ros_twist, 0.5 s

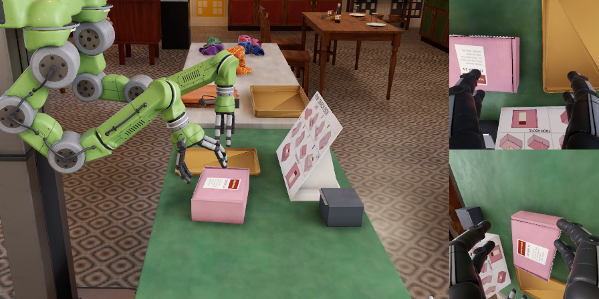R 461 -145 193, 46 0 -89, -89 6 -46, 99, tips 18 -58 147, 18 58 147, -18 58 147, -18 -58 147. L 516 153 179, 1 -7 -100, 11 99 -7, 126, tips 19 74 147, 18 -74 147, -18 -74 147, -18 74 146. Base. Camera 513 -1434 797, 0 92 -39, 100 0 1

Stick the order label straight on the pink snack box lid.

finished: true
